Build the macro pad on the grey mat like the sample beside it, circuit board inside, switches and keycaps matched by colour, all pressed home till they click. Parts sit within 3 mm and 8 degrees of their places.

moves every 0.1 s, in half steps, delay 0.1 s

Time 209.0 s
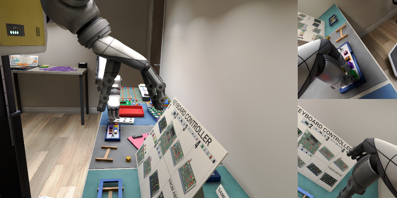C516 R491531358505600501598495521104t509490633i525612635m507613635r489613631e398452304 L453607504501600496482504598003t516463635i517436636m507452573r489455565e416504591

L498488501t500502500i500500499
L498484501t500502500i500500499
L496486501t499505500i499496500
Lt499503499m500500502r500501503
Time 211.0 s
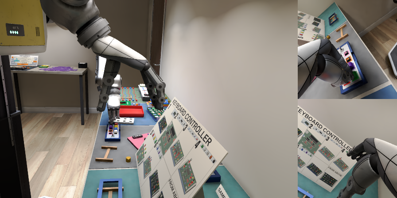C516 R491531358505600501598495521104t509490633i525612635m507613635r489613631e398452304 L454606503501600498481502598000t517458634i518446635m507453577r489456568e416505591

Lt501488497i501509497m500500497r500500497
Lt501490497i500507497m500500497r500499497
Lt502486496i502512495m500500497
L495522504t501487496i502512495m500500497r500499498
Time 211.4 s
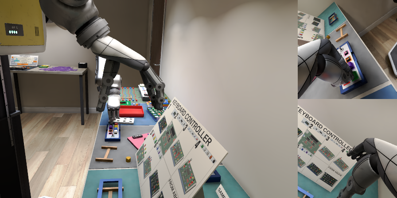C516 R491531357505600501598495521104t509490633i525612635m507613635r489613631e399453304 L454606503501600498481502598000t517458634i518446635m507453573r489456564e416505591

L495506504t501493498i501505498m500500501r500500501
L495488504t499504499i499493500m500500506r500501505
L496476501t498511500i498485500m500501508r500502507
L496468501t498512500i498485500m500500506r500501506
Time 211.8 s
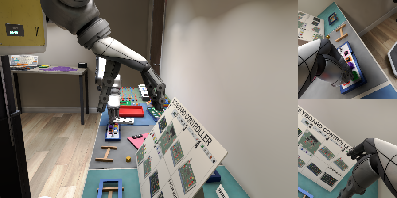C516 R492532357505600501598495521104t509490633i525612635m507613635r489613631e398453304 L453606503500600499481501598000t517457634i518444635m507453574r489456565e416505591

L496478499
hold
Li500499500
hold
